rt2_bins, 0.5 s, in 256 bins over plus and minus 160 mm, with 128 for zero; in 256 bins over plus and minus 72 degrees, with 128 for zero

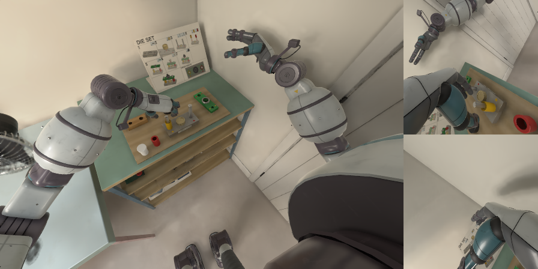R 680 -374 366, 56 83 -1, 83 -56 6, 119, tips 21 -14 152, 30 130 154, 6 130 155. L 633 -49 151, 40 -6 -92, 14 99 0, 53, tips 21 -22 153, 30 -95 154, 6 -95 154. Base. Camera 168 -29 653, 50 -22 -84, -40 -92 0

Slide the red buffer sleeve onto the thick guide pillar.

0 128 128 128 128 128 128 0 128 128 128 128 128 128 128 128 128 96 183 93 128 127 105 141 128 128 128 128 128 128 128 128 128 128 128 128
